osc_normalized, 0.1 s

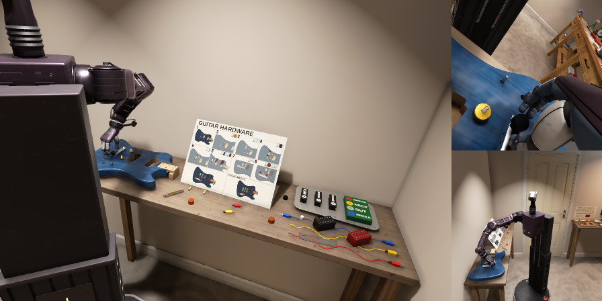R 475 -120 83, 0 0 -100, -69 72 0, 29, tips 12 18 104, 20 60 105, 6 60 105, -8 34 55, -18 33 50. Base. Camera -713 -203 657, 83 -35 -44, -36 -93 7

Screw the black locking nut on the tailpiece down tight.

[-0.001, -0.003, 0.000, 0.000, 0.000, 0.000, 0.43, 0.001, 0.030, 0.000, 0.000, -0.032, 0.000, 0.000, -0.031, 0.000, 0.000, 0.000, 0.000, 0.000, 0.000, 0.000, 0.000, 0.000, 0.000]
